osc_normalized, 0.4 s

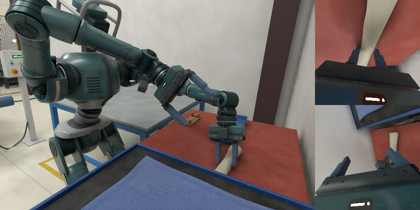R 603 -69 1093, 83 3 -56, -56 -1 -83, 110. L 672 62 886, 21 -31 -93, 98 2 21, 41. Base. Camera 806 -518 1248, -57 77 -29, 80 60 2

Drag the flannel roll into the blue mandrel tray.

[0.000, 0.000, 0.000, 0.000, 0.000, 0.000, -0.99, -0.001, 0.000, -0.029, 0.000, 0.002, -0.005, 0.50, 0.000, 0.000, 0.000]
